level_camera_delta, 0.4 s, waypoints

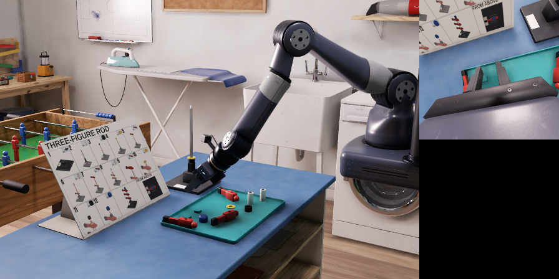R -52 567 1551, -59 72 37, 51 -3 86, 32. Base. Camera 1407, 0 26 97, 100 0 0

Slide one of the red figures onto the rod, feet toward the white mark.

R482526406497489504500 B500500500
